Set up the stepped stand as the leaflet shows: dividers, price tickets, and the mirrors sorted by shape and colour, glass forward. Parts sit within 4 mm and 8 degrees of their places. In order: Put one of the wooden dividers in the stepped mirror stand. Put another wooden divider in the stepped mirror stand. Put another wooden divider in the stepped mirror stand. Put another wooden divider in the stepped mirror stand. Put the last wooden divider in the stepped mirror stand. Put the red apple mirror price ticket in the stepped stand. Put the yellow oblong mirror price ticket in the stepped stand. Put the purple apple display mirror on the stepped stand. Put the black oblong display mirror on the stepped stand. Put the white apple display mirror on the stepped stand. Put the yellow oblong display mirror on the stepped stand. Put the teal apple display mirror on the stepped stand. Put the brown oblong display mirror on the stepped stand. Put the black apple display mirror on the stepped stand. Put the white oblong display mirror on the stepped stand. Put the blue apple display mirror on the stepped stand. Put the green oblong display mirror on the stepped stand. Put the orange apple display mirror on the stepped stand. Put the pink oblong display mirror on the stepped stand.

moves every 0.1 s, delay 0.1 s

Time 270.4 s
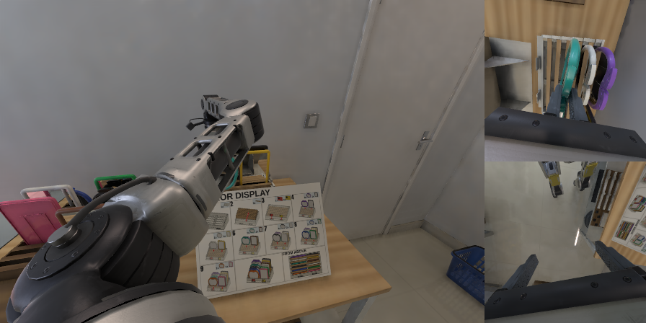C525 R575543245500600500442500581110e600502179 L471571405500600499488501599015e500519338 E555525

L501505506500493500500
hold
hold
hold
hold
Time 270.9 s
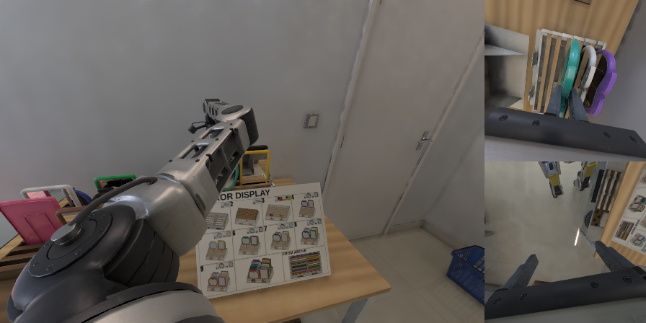C525 R575543245500600500442500581110e600502179 L471574407500600500479500598015e497522340 E555525

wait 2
L501504502
L501507504501501500500
L500509504
L500508503
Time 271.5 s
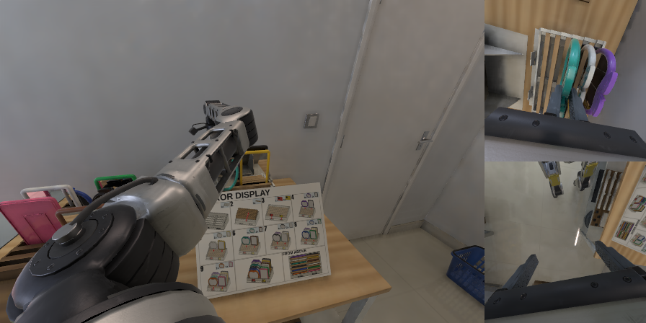C525 R575543245500600500442500581110e600501179 L471576408500600500480500598015e497523341 E555525

L499506505
L499505507
L499507505
L500510501
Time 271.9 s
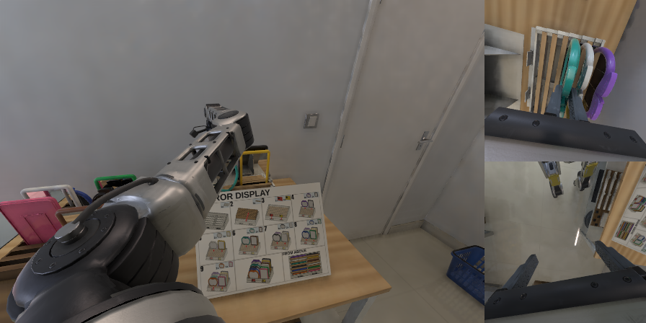C525 R575543245500600500442500581110e600502179 L471579411500600500480500598015e494525342 E555525

L500514499
L500518498
L500519498
L501517499
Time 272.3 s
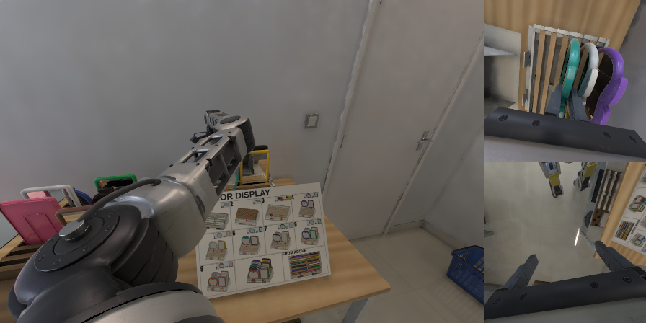C525 R575543245500600500442500581110e600502179 L471585410500600500480500598015e495528342 E555525

L501513499
L500509499
L500504500
hold
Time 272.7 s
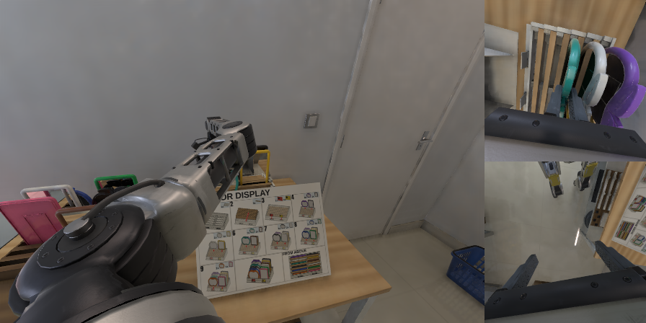C525 R575543245500600500442500581110e600502179 L471591410500600500480500598015e496531342 E555525

hold
L499501500500500500510
L499501500500499500506
hold
L500500500500500500500
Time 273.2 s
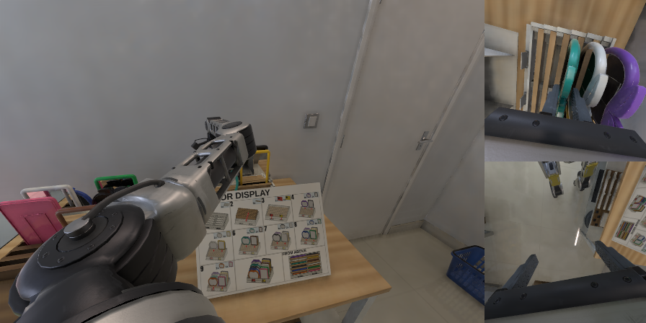C525 R575543245500600500442500581110e600502179 L471591410500600500479500598021e496531342 E555525

hold
hold
L500489500
L500478500
L501469500
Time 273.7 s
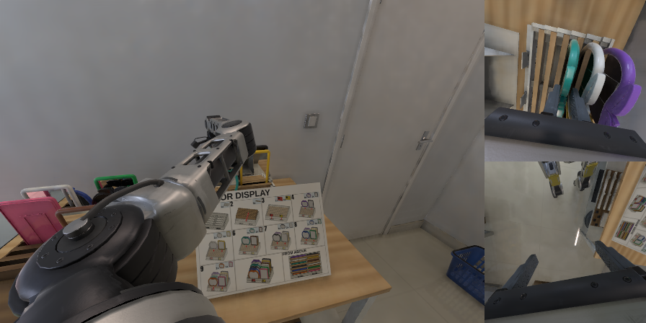C525 R575543245500600500442500581110e600502179 L471588410500600500479500598021e496530342 E555525

L500466499
L496468497
L491475494500500500505
L480485486
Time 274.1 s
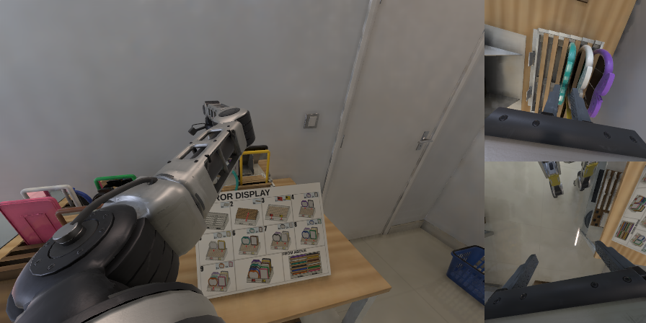C525 R575543245500600500442500581110e600502179 L470574409500600500479500598021e495524341 E555525

L469494478e505486495
L461499472
L457500469
L455500468
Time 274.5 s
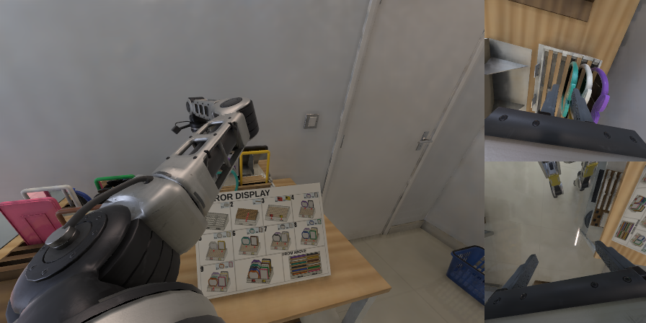C525 R575543245500600500441500581110e600502179 L456572399500600501479499598026e497518339 E555525

L455500468
L455501468
L454501468
L455501468
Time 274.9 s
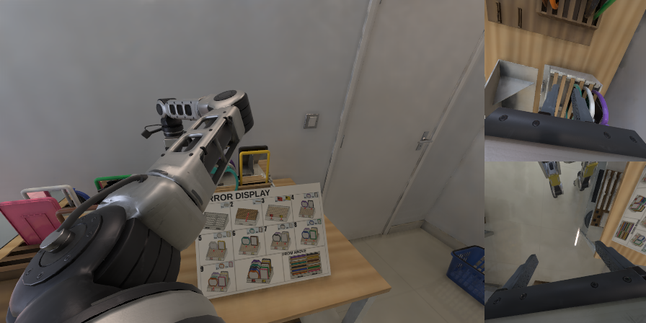C525 R575543245500600500442500581110e600502179 L437572385500600501480499598026e494515339 E555525

L455500468
L455500468
L455501468
L455501468499499500500
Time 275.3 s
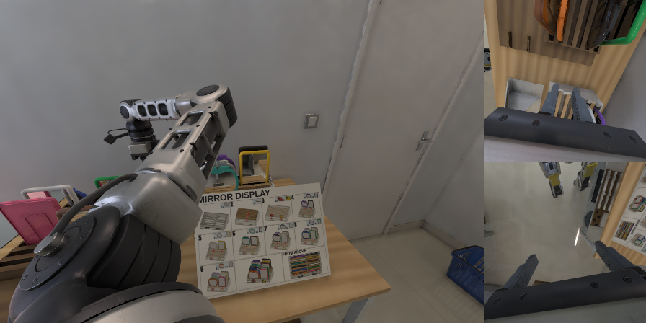C525 R575543245500600500442500581110e600502179 L418572371500600501480499598026e485512341 E555525

L455500468
L455500468
L455501468
L455501468
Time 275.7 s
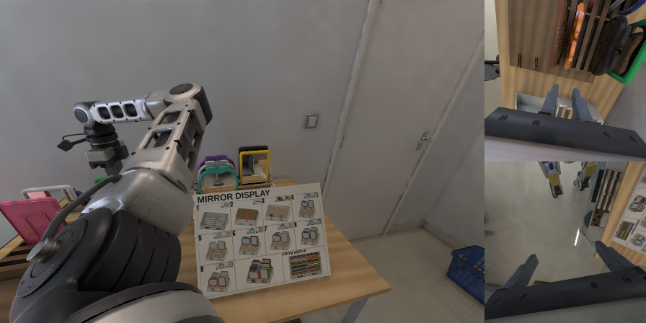C525 R575543245500600500442500581110e600502179 L399572357500600500479500598026e471511342 E555525

L456501469
L462500473
L468500478
L477500484
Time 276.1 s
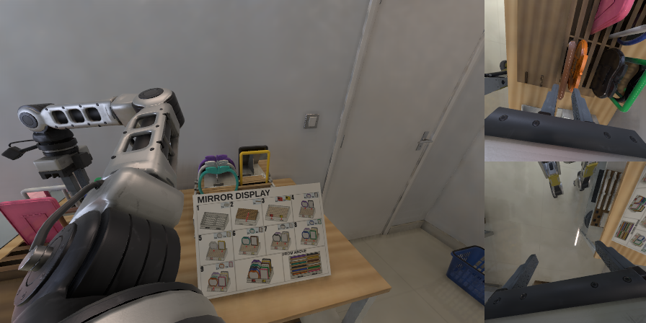C525 R575543245500600500442500581110e600502179 L381572344501600500479500598026e454514341 E555525

L485501489
L492500495
hold
L500500500
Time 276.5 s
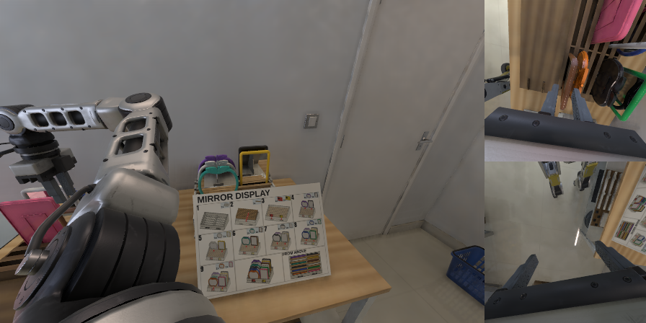C525 R575543245500600500442500581110e600502179 L375573340500600500479500598026e447516340 E555525

hold
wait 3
L503508503
L507516507
L509521509
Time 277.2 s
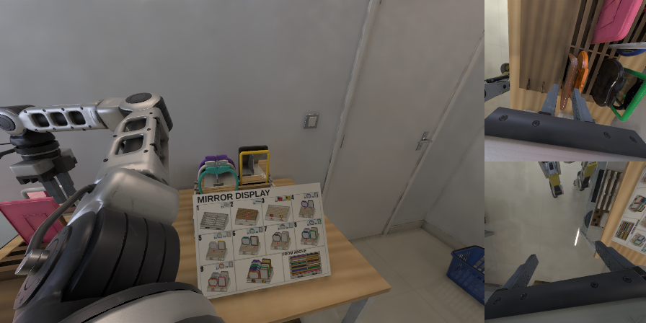C525 R575543245500600500442500581110e600502179 L376574341500600500479500598026e448516340 E555525

L508523509
L505523506
L502521502
L500517500
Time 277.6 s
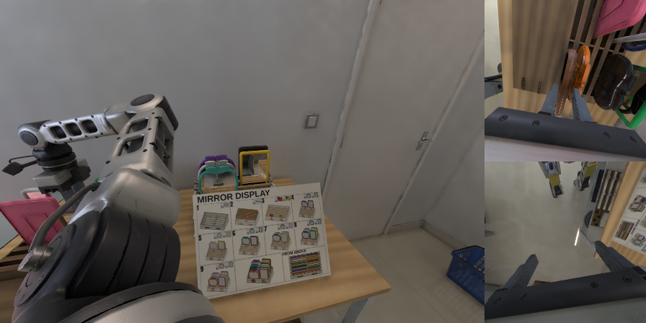C525 R575543245500600500442500581110e600502179 L379583344500600500479500598026e450517341 E555525

L500513500
L500507500
hold
hold
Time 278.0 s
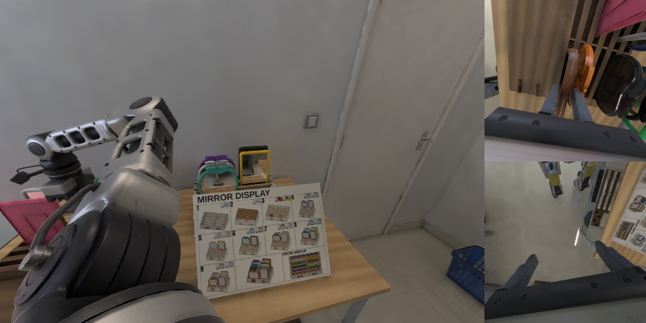C525 R575543245500600500442500581110e600502179 L379589344500600500479500598026e449518341 E555525

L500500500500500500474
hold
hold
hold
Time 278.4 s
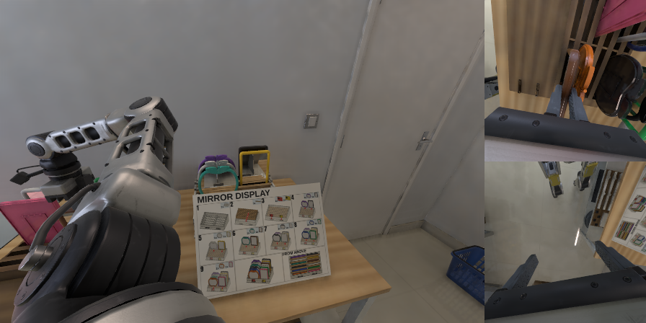C525 R575543245500600500442500581110e600502179 L379589344500600500479500598015e449518341 E555525

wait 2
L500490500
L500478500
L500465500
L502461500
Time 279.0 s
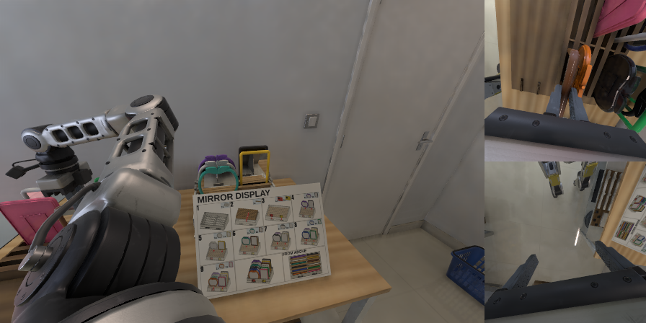C525 R575543245500600500442500581110e600502179 L379583344500600500479500598017e450517341 E555525

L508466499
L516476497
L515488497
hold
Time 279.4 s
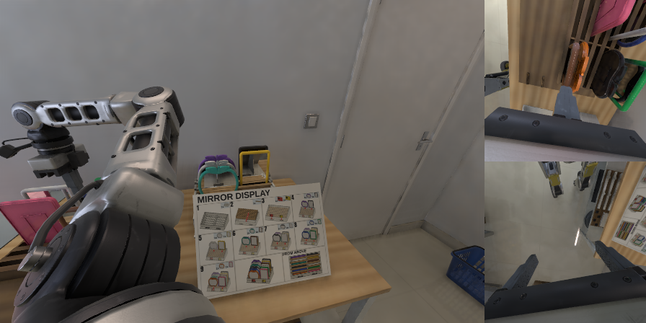C525 R575543245500600500442500581110e600502179 L383570344500600500479500598000e455513341 E555525

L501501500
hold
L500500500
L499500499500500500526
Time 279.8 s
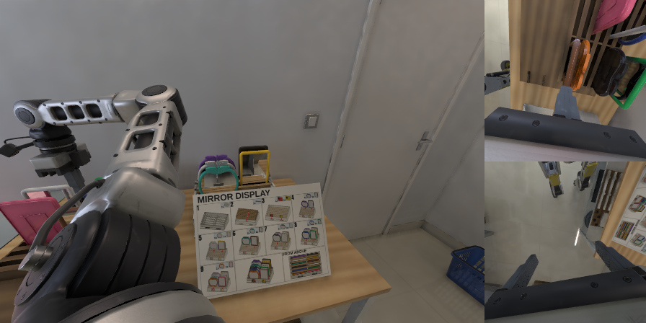C525 R575543245500600500442500581110e600502179 L384570343500600500479500598000e456512341 E555525

L493502498
L487504496
L484505495
L483505495
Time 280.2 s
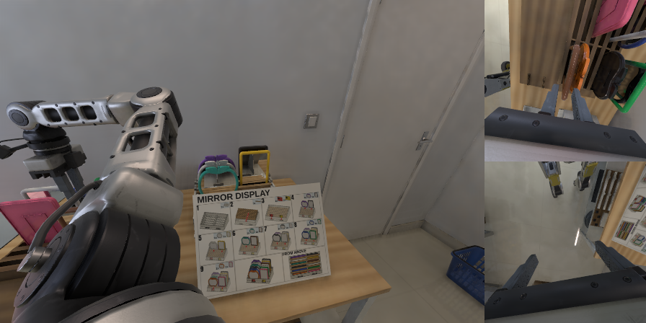C525 R575543245500600500442500581110e600502179 L381571342500600500479500598026e454513340 E555525

L486504495
L490503497
L495501499
hold
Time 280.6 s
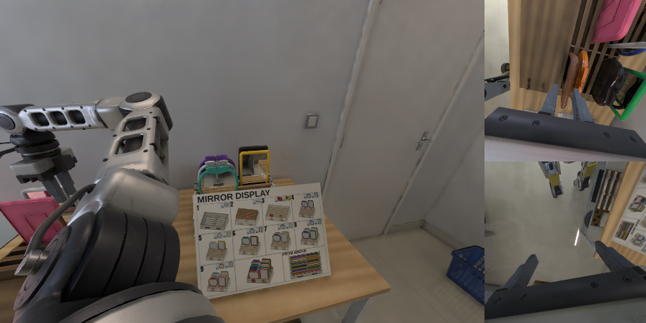C525 R575543245500600500442500581110e600502179 L375572340500600500479500598026e448515340 E555525

hold
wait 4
L503508503
L506517507
L507522509
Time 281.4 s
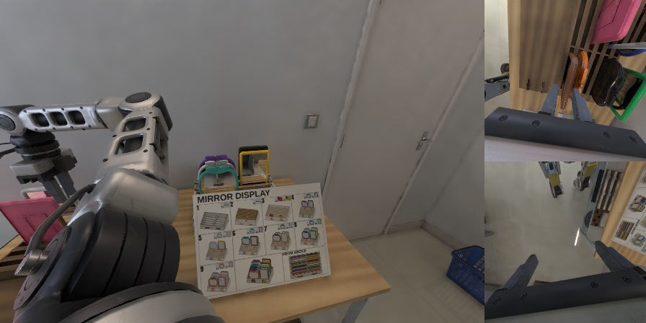C525 R575543245500600500442500581110e600502179 L376574341500600500479500598026e448516340 E555525

L507523509
L504523506
L502521502
L500517500
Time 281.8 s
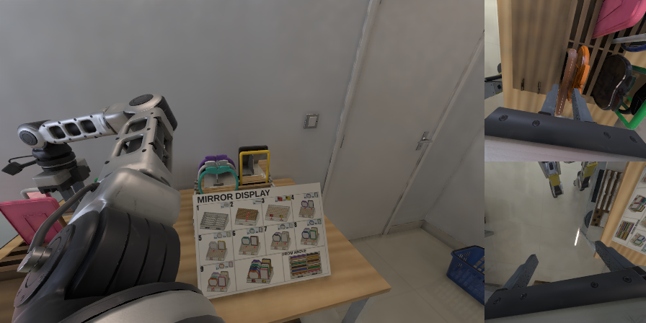C525 R575543245500600500442500581110e600502179 L378583344500600500479500598026e449517341 E555525

L500513500
L500508500
hold
hold
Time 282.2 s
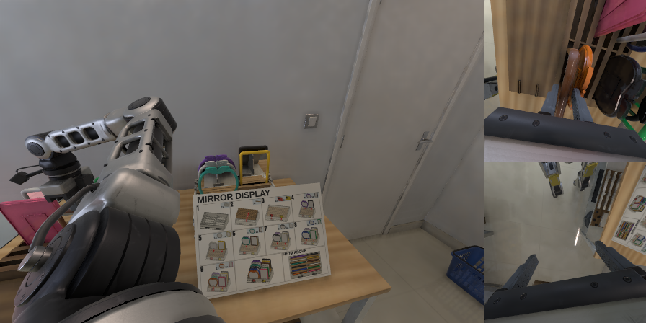C525 R575543245500600500442500581110e600502179 L378589344500600500479500598026e449518341 E555525

L500499500500500500474
hold
hold
hold
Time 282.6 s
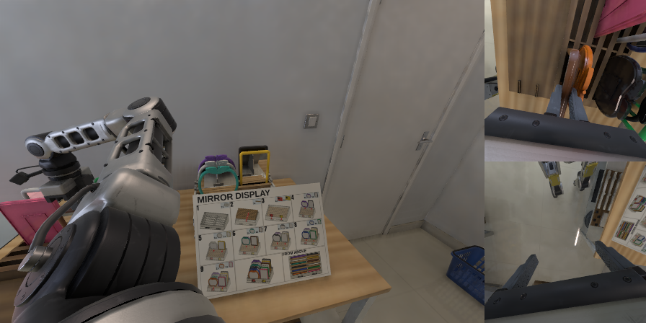C525 R575543245500600500442500581110e600502179 L378589344500600500479500598015e449518341 E555525

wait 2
L500489500
L500477500
L500466500
L502461500
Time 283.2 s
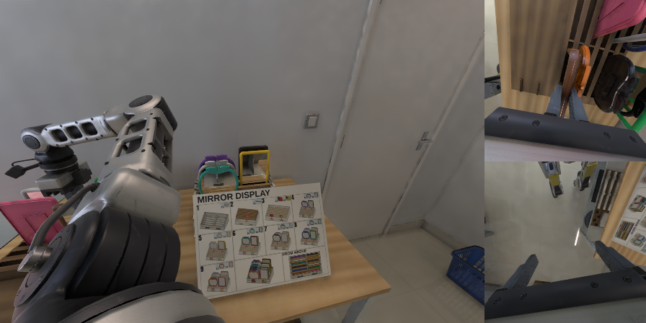C525 R575543245500600500442500581110e600502179 L378583344500600500479500598015e449517341 E555525

L509466499
L517475497
L531484495
L542490494
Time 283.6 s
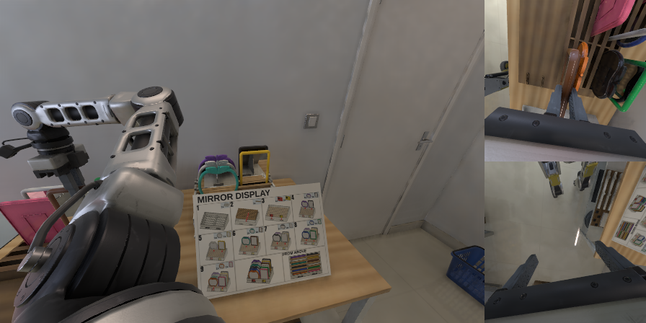C525 R575543245500600500442500581110e600502179 L384570344500600500479500598015e454513340 E555525

L546494493
L544495493
L536496494
L526497496
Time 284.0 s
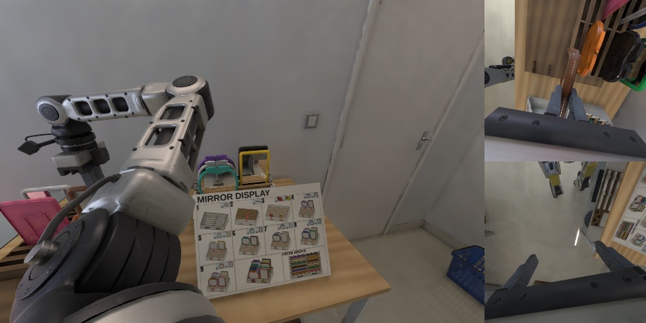C525 R575543245500600500442500581110e600502179 L402567341500600500479500598015e473508340 E555525

L514498498
hold
hold
hold
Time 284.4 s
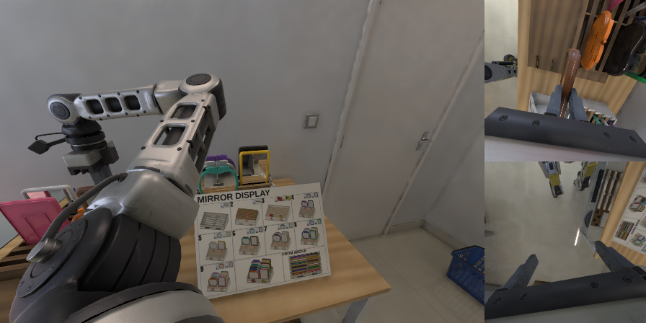C525 R575543245500600500442500581110e600502179 L408567340500600500479500598015e480507339 E555525

B496500496
L500500500 B487500486
B480500477
B481500478
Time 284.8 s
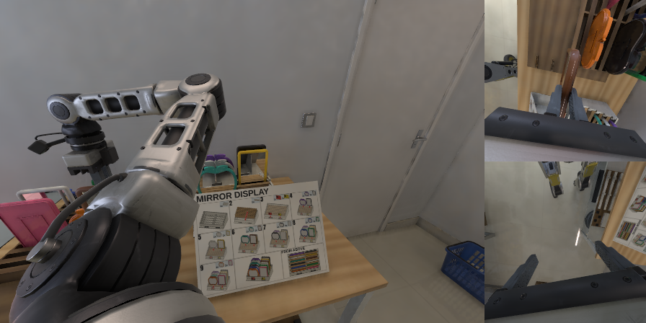C525 R575543245500600500442500581110e601502180 L407567340500600500479500598015e479507340 E555525

B492500487
B506500485
L503500503 B518500470
B527499452
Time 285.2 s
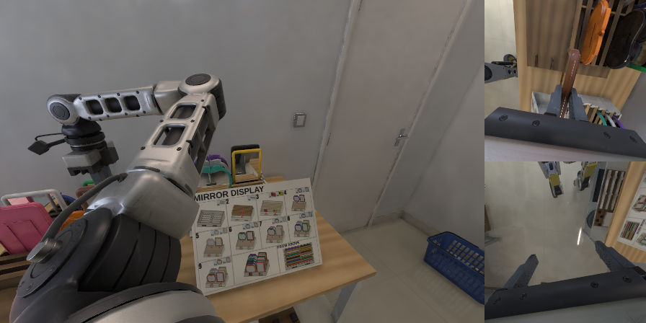C525 R575543245500600500442500581110e600502179 L408567340500600500479500598015e478507339 E555525

B532499441
R502500499 L502499500 B533498437
B531498439
B527498447
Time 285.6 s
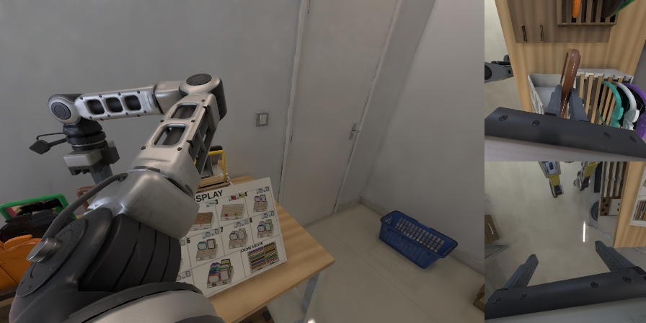C525 R575543245500600500442500581110e600502180 L408567341500600500479500598015e475507338 E555525

R499500499 L499499499 B520499461
B510500480
L497500499
R497499500
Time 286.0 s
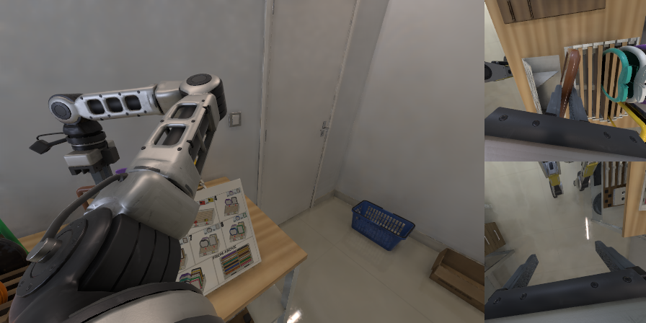C525 R575543245500600500441500581110e600502178 L408567341500600499479500598015e479507339 E555525

hold
L501499500
hold
hold
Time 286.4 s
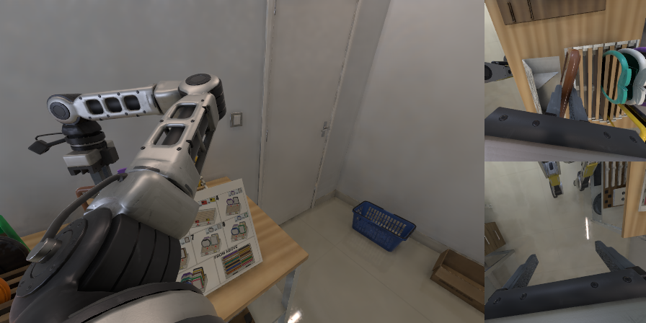C525 R575543245500600500442500581110e600502179 L407567340500600500479500598015e479507339 E555525

L501499501
L506499509
L513498519
L523497529
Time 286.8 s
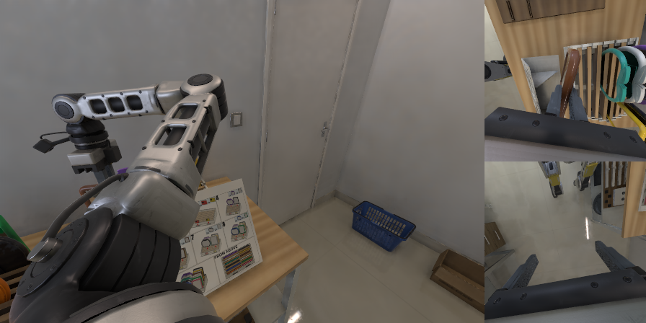C525 R575543245500600500442500581110e600502179 L409567343500600500479500598015e480507339 E555525

L531496536
L537495538500498500500
L540495537500496500500
L540495538501492500500
